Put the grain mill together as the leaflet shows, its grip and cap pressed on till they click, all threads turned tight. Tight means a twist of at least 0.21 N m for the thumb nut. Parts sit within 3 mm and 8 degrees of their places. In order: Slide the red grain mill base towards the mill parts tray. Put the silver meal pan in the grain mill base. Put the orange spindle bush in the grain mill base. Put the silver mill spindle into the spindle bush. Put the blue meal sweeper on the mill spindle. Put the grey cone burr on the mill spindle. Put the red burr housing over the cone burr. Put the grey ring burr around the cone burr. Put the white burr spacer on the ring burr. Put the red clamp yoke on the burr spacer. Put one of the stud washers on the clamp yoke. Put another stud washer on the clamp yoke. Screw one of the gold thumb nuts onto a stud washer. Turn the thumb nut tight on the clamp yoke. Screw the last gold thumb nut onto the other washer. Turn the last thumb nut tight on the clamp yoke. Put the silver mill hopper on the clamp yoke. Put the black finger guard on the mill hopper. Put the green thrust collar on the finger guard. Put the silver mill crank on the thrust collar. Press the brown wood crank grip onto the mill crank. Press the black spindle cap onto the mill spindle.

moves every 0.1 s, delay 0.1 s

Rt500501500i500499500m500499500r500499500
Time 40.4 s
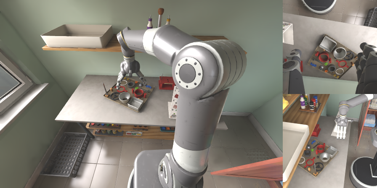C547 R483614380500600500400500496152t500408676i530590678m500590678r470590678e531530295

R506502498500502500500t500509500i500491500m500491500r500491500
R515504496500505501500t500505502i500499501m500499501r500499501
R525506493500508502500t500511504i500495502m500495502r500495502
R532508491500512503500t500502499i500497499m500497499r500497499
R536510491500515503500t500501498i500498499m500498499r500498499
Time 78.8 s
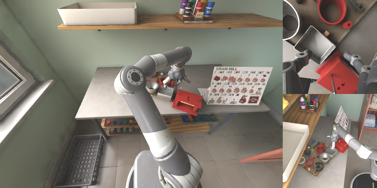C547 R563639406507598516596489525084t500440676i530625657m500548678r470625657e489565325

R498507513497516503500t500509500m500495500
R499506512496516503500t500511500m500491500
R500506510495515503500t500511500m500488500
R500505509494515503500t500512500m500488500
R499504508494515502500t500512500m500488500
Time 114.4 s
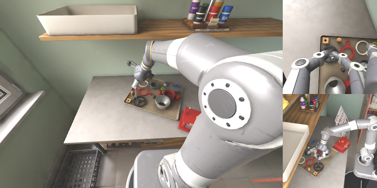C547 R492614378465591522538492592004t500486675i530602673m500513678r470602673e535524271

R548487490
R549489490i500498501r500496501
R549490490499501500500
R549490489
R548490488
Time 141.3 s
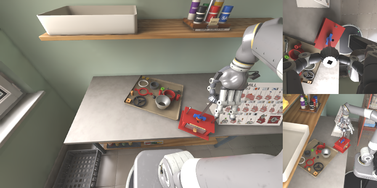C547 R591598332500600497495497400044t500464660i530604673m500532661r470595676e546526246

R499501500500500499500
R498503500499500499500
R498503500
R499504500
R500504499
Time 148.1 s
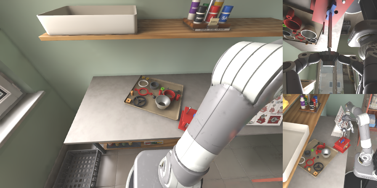C547 R592599332428570502496499400044t500464659i530605672m500531660r470595676e552530292

hold
hold
hold
R499501499500499501500
R498503499500498501500
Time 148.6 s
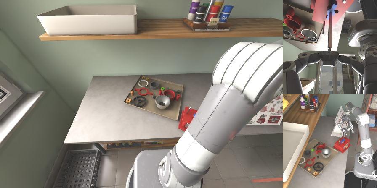C547 R592599332428569502497499400044t500464659i530605672m500531660r470595676e553530292

R499504500
R499504500
R499504500
R500504500
R500504500
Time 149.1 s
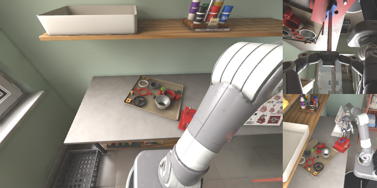C547 R592601332427569501498499400044t500464659i530605672m500531660r470595676e553531294

R500504500
R500503500
R500503500
R500504499
R500504499
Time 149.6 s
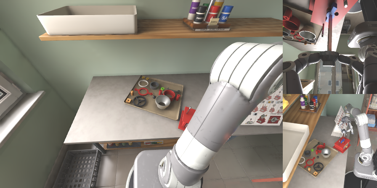C547 R592604332427569501498499400044t500464659i530605672m500531660r470595676e553531295

R500502500
hold
hold
hold
R500505500500500497500
R500511500500500495500
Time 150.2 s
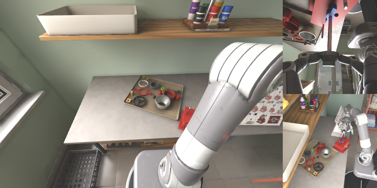C547 R592605332427569501498499400044t500464659i530605672m500531660r470595676e553531295

R499515500500499493500
R499519499500499491500
R499523500500500488500e482498500
R499527500500500487500e481497499
R499529500499501489500e485498499
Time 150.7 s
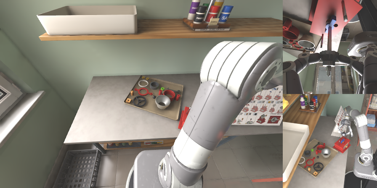C547 R592615332438579500499499400044t500464659i530605672m500531660r470595676e547531297

R500529499499501491500
R500528500500502495500
R500525500500502498500
R501522499500502499500
R500517499500502499500
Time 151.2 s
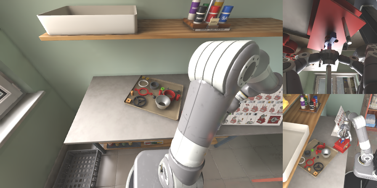C547 R591632332449586501496499400044t500464659i530605672m500531660r470595676e542532300

R500512500
R500508500500501499500
R500504500
hold
hold
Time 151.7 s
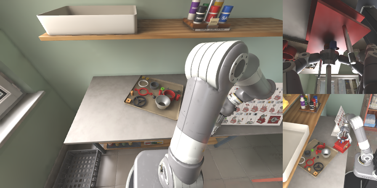C547 R591638332450586502494498400044t500464659i530605672m500531660r470595676e542534304

hold
hold
hold
Rt500508497i500501499m500488495
Rt500500501i500501500m500499500
Rt500499502m500501500
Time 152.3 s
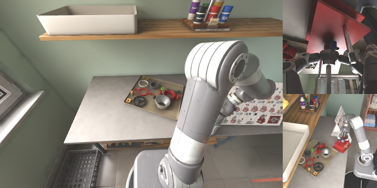C547 R591638332450586502494499400044t500464659i530605672m500531660r470595676e542534304

R500497500t500497505i500502499m500503500
R500489500t500496507m500505502
R500479499t500498504m500505503r500502499
R500468499t500500499i500510493m500505505r500515492
R499460501t500500498i500509493m500505506r500517491
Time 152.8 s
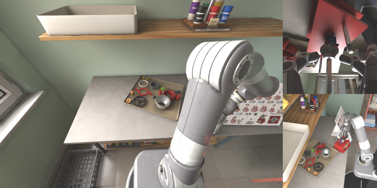C547 R592633331450586502494499400052t500460666i530606672m500535662r470595676e542532300

R491457505500499500500t500493508i500515489m500510515r500516490
R481459511499498499500t500495506i500512490m500502504r500515489
R469469520498497498500t500492509m500508508r500513490
R461481527498497498500t500487505i500505496m500513504r500509493
R459492532499497498500t500481504m500519505r500506496
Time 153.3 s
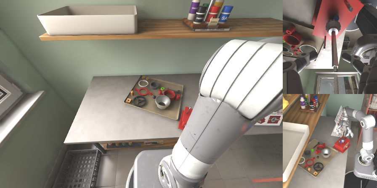C547 R584612337452588500496498400066t500454671i530622659m500543673r470619662e540526281

R460499535499497499500i500501499
R464506538499497499500
R469513541499497499500m500503500
R477520543500497500500
R485525544501497500500
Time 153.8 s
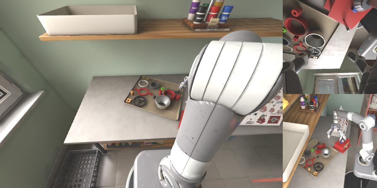C547 R563613356456589494502494400102t500436676i530624657m500562678r470625657e533527287

R494530543501496501500
R501533541501496501500
R506536540502497502500
R508536538502497503500
R505534534503498503500
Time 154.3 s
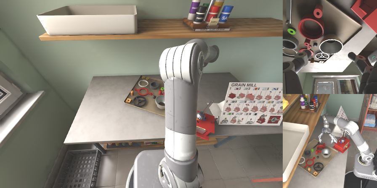C547 R560629380455589490510494401104t500436676i530624657m500562678r470624657e527541316

R501530529503498503500
R497522522503499502500
R497516516503499501500
R498508508
hold
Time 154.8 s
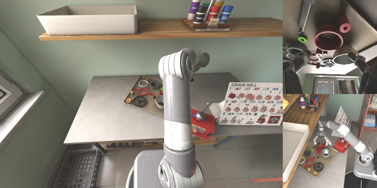C547 R559644394451587491515498401104t500436676i530624657m500562678r470624657e530553331

R501500500500501500500
hold
hold
R501507499
R501514499
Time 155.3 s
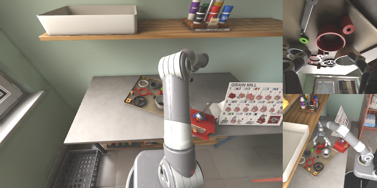C547 R559645395451587492514498401104t500436676i530624657m500562678r470624657e530554332

R501518500
R500518500
R500515500
R500511500
R500505500
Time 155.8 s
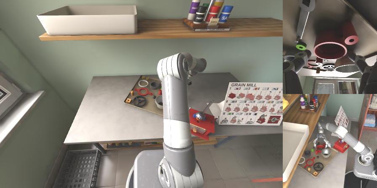C547 R559653395451586491514498401104t500436676i530624657m500562678r470624657e530557335

hold
R500500500
hold
Rt500507500m500495500
hold
Rm500495500
Rt500502500m500495500
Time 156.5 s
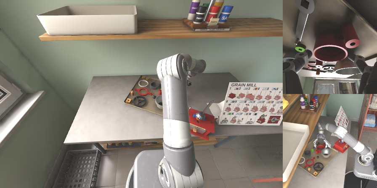C547 R559655395451587492514498401096t500440675i530624657m500559678r470624657e530558335

Rm500495500
Rt500497500m500499500
Rt500506501i500497503m500485500r500498502
Rt500517500i500493506m500470497r500494505
R500499500t500525498m500460493r500493506
R500493501i500492506r500492506
R499484501t500526497i500492506m500459491r500492506
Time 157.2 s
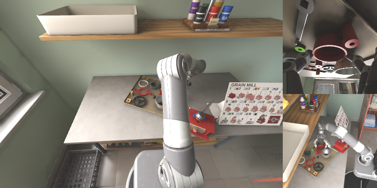C547 R560655395451587492514498401088t500442676i530619662m500554678r470620661e530558335

R500471499501501500500i500492506r500492506
R503460496i500492505r500492505
R507455489502501500500i500492505r500492505
R510454482502501501500i500492505r500492505e503477475
R512454477502502501500i500492505r500492505
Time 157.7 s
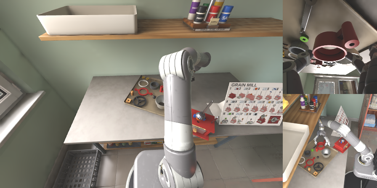C547 R561640393451587494513500401088t500442676i530607670m500553678r470608670e530550327

R514455476502502501500
R516455475
R516454476500501500500
R514454479500501500500
R513454479499501501500
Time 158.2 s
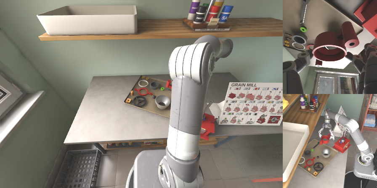C547 R568615380451587498509503400088t500442676i530600675m500553678r470600674e534538312

R515455477
R517457474498500500500
R518462469498500500500
R518468465498500500500
R520475460498500500500
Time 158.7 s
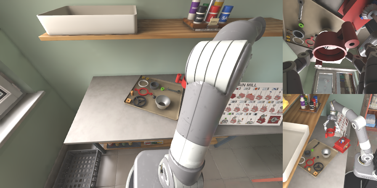C547 R577593366451587498507502400088t500442676i530600675m500553678r470600675e540531298

R521481457
R521487456
R521493455498500501500
R519503457
R517515464
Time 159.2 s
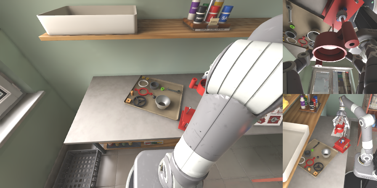C547 R588584342451587496507500400088t500442676i530600675m500553678r470600675e545527284

R510530479
R502542494
R499543501
R500537501
R501528500
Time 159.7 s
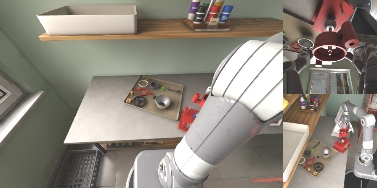C547 R592602332450586495507499400088t500442676i530600675m500553678r470600675e545527282

R500520500500500499500
R500509500
hold
hold
hold
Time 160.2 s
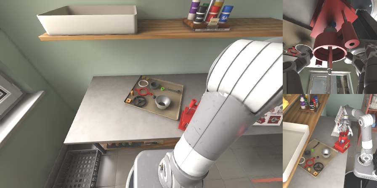C547 R593613332450587495507498400088t500443676i530600675m500553678r470600675e545527286

hold
hold
R500498499
R501500499500500501500
R501502499
R501502500
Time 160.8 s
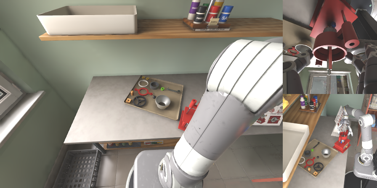C547 R593613332450586495507499400088t500443676i530600675m500553678r470600675e545527286

R500501500
R500501500
R500502500
R500502500
R501500500
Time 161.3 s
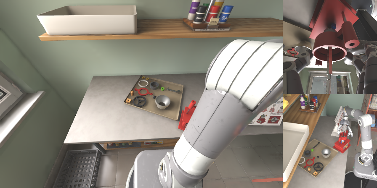C547 R593616332450586495507498400088t500443676i530600675m500553678r470600675e546528287

hold
hold
R500498499
hold
R500500500
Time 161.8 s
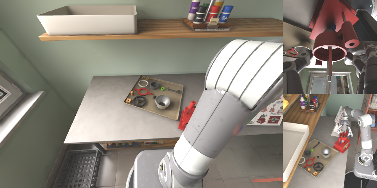C547 R593616332450586495507498400088t500443676i530600675m500553678r470600675e546528288

R500505500
R500511500
R500515500500500501500e499504513
R501518499
R500519500
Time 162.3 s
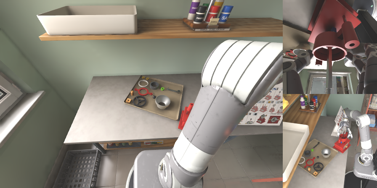C547 R593623332449586495507498400088t500443676i530600675m500553678r470600675e546529292

R500518499
R500515500
R500512500
R500508500
R500504499
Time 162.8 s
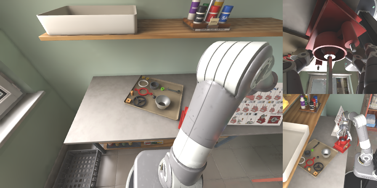C547 R593633332449586495507498400088t500442676i530600675m500553678r470600675e546531298

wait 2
R500498500
hold
R499500500t500513499m500479498
R499499500t500499500m500499500
Rt500498500m500501500
Rt500498500m500503500
R500493500t500497500m500503500
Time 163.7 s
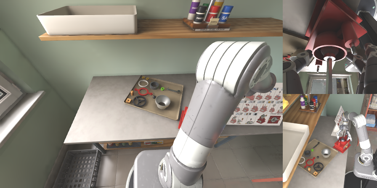C547 R593634332449586495507498400092t500440676i530600675m500556678r470600675e547532299

R500484500t500492500i500507496m500508500r500507496
R500473499t500490500i500514491m500510500r500514491
R500464499t500493500i500514491r500515491
R494459503501499500500i500514490r500514490
R482459508501498499500i500513490r500512490
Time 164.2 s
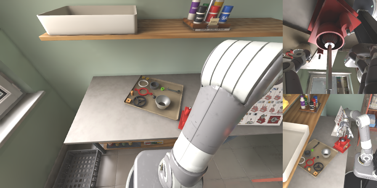C547 R593620332450586495507499400111t500432676i530612667m500566678r470613666e546529292

R470467514501498497500t500503500i500511491m500496500r500510492
R460480522501498497500t500506500
R457493528501498497500m500490500
R458503532502498497500m500496500
R460510534502498497500m500496500
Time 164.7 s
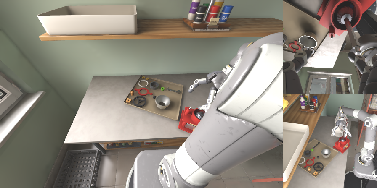C547 R574608344455589496511500401101t500436676i530624657m500560678r470625657e542525274

R464515536502498497500m500497500
R469519539502498497500t500502500
R473521540501498498500t500504500
R476523542501498498500t500505500
R480526544502498498500t500502500i500499501m500496500
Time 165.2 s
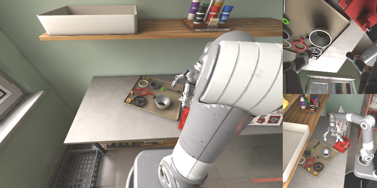C547 R556618365460592495515501401095t500438676i530625657m500556678r470625657e537526283

R483526544501498498500t500506500i500495504m500488499r500497503
R486525545501498499500t500500499i500500499m500498500r500499500
R487525547501497499500t500501500i500501499m500503500r500500499
R488525547500497499500m500507500r500502498
R488524547500498500500
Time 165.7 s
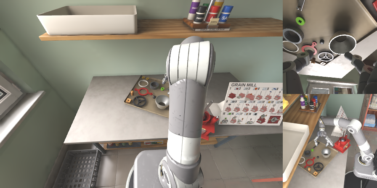C547 R546631390463593493521500402089t500441676i530624657m500553678r470623658e529536308

R488523548500498501500
R487522547500498501500
R484522547500498501500
R483521543500498501500
R483520538500499502500
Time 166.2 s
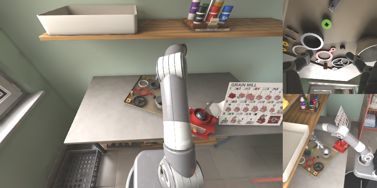C547 R537643415463592488526498403091t500441676i530625657m500556678r470625657e528554332

R486517531500499502500
R490514523
R494510513
R498505505
hold
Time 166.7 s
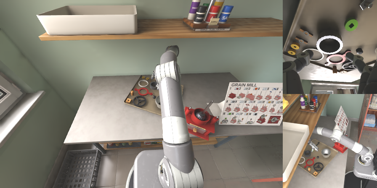C547 R531650428461591487527498404091t500441676i530624657m500556678r470625657e529570344

hold
hold
R502505501
R504510501
R503513501
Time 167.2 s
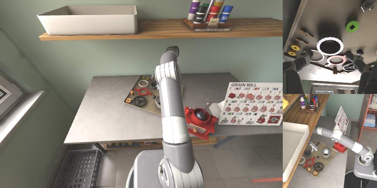C547 R531652428461591487527498404091t500441676i530624657m500556678r470625657e529570344

R501513500
R500511500
R500508500
R500505500
hold
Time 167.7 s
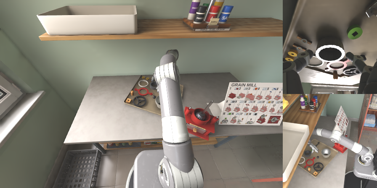C547 R532658429461591487527498404091t500441676i530624657m500556678r470625657e529572346

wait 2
Rt500505500m500495500
hold
Rm500495500
Rt500504500m500495500
Rt500504500m500495500
Rt500504500m500500501
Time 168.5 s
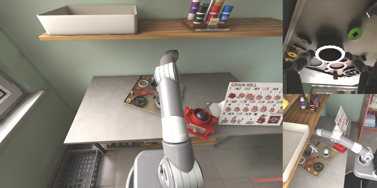C547 R532658429461591488527498404081t500446676i530624657m500551678r470625657e529572346

Rt500504499m500501500
Rt500504499i500499501m500492499r500499501
Rt500513498i500494505m500476496r500493506
Rt500521497i500493506m500463492
R501495499t500523496i500492506m500462491r500493506
R501487498501501501500t500527495i500492506m500460490r500492506
R505479492502501501500i500492506r500492506
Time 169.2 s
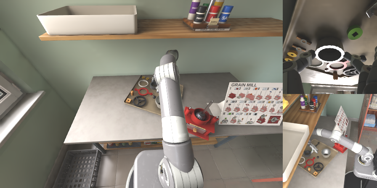C547 R532658428461591487527498404076t500449675i530618662m500548678r470619662e529572345

R514476483504501501500i500492505r500492506
R524477474504502502500i500492505r500492505
R533480468504502502500i500492505r500492505
R538483466503502501500i500492505r500493504
R538483465502501501500i500492505r500493504
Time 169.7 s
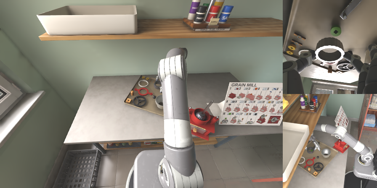C547 R542647418458591495524506403075t500449675i530606670m500548678r470606671e531557335

R539481467501501500500i500493504r500494503
R540479468501501500500
R539477469i500498501r500496502
R538475471
R537473472499501500500i500499500r500497501
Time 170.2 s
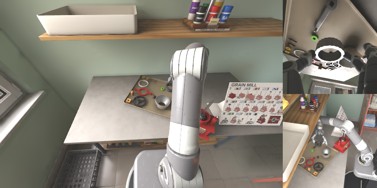C547 R563637399458591500521510403075t500449675i530598676m500548678r470599675e539545322

R536471472
R535469471
R533467472499500500500i500498501r500499500
R530466472498500500500
R528464471498500500500
